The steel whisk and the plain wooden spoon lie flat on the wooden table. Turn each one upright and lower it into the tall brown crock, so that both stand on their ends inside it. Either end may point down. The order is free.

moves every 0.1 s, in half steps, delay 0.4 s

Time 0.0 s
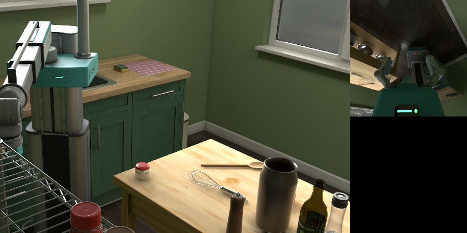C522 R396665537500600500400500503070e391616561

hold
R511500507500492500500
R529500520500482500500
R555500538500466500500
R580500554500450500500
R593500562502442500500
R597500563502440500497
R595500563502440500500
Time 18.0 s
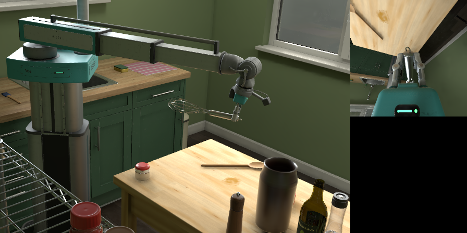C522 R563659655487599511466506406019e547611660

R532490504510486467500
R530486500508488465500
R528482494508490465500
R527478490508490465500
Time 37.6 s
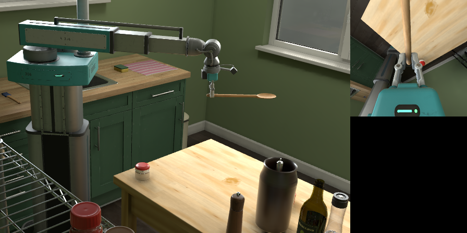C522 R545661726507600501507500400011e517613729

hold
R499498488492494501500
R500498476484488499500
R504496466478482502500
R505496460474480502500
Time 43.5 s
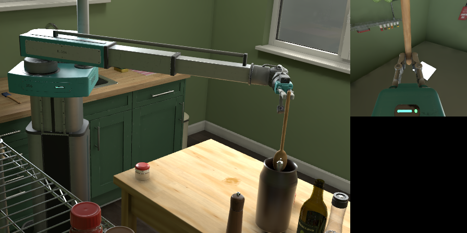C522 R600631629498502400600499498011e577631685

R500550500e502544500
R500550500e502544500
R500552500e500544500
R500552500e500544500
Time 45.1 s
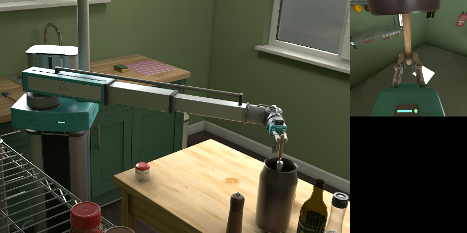C522 R600671629498502400600499498011e577671685

hold
hold
R500498500500500502500
hold
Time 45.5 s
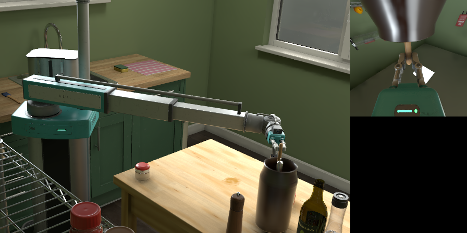C522 R600677630498500400600499498011e577677685

hold
hold
R498500500
R498502500
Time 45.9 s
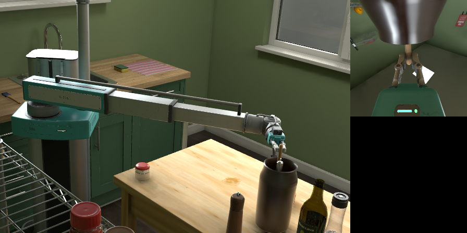C522 R600677629498500400600500498011e577677685

R500506500
R500508500
R500508500
R500506500
R500498500
hold
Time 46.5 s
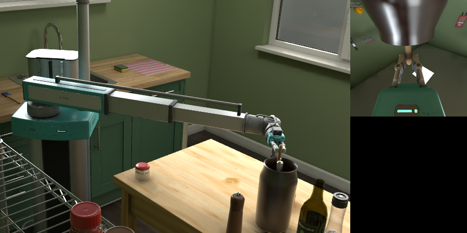C522 R600679629498500400600500498011e577678685

hold
hold
hold
R500500500500500500524
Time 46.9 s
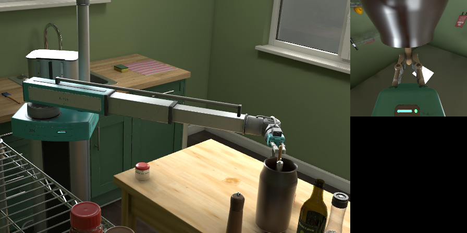C522 R600679629498500400600500498011e577679685

hold
hold
hold
hold
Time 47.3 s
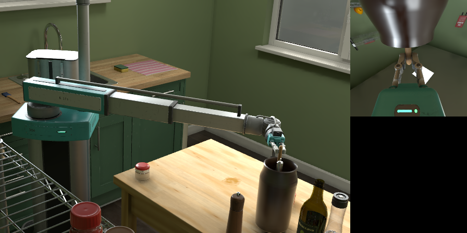C522 R600679629498501400600500498012e577679685

hold
hold
R499498512498500500500
R500494532496500500535
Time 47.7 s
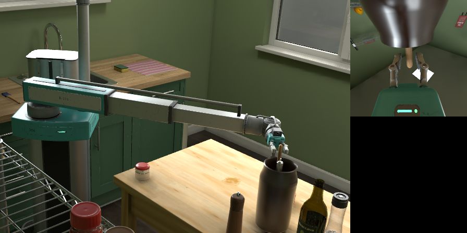C522 R600679629498501400600500498035e577679685

R502490556494500500500
R501488572494500500500
R500490580494500500500
R502490584494500500500
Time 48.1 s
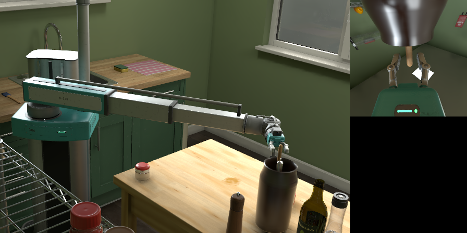C522 R600678632498499400600500498036e577679688

R501494570
R502496554
R500498532
R501500514
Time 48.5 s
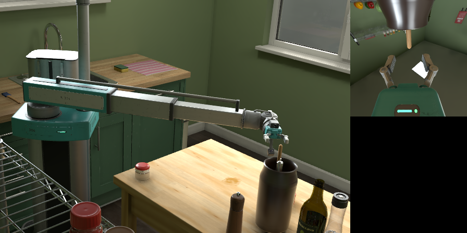C522 R600676649498495400600500498064e577679703

R500500500
hold
hold
hold
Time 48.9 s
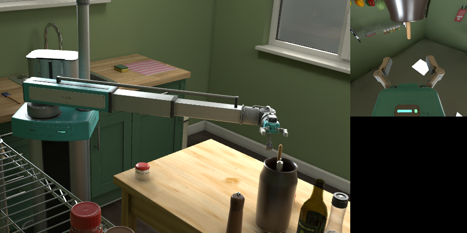C522 R601676657498494400600501498070e577679710

hold
hold
hold
hold
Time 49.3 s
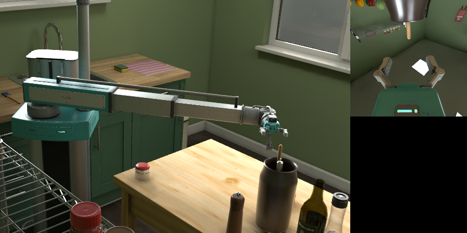C522 R601676657498494400600501498070e577679710

hold
hold
hold
hold
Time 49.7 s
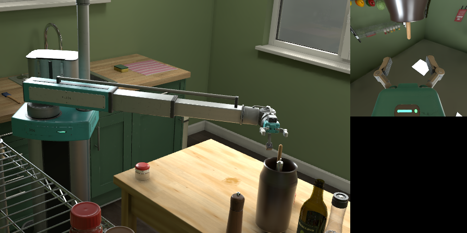C522 R601676657498494400600501498070e577679710

done
